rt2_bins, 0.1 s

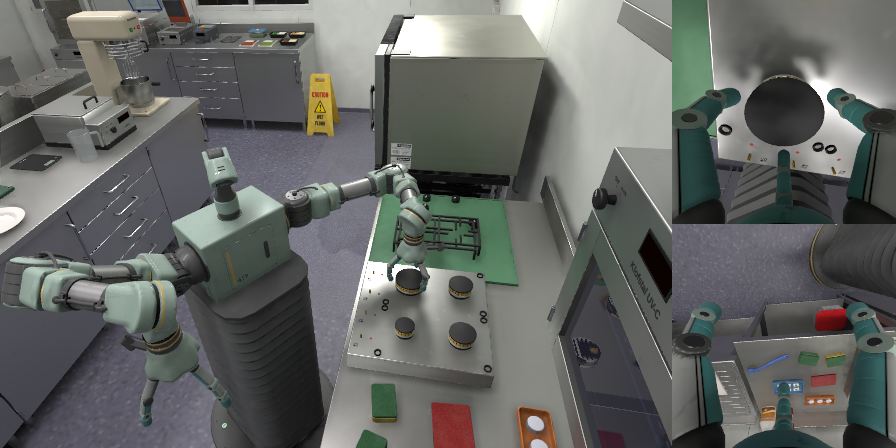R 416 -345 352, 0 0 -100, 0 100 0, 142, tips 0 -82 147, 71 41 147, -71 41 147. L 378 396 116, 0 0 -100, 98 -19 0, 107, tips 0 61 147, 53 -31 146, -53 -31 147. Base. Camera 969 -428 1080, -60 53 -60, 68 73 -5

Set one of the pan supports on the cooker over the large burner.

0 128 128 128 128 128 128 0 128 128 128 128 128 128 128 128 128 125 138 133 128 128 132 63 128 128 128 128 128 128 128 128 128 128 128 128
